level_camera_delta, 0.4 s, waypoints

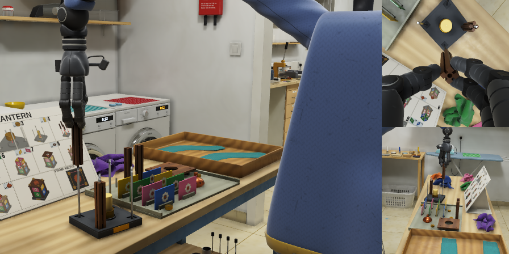R -292 218 1213, 2 100 -3, -1 -3 -100, 12, tips 0 -18 176, 15 17 178, -15 17 178. Camera 506, 0 19 98, 100 -2 0

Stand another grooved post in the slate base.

R500509500500500500488t500510496i500492497m500493498
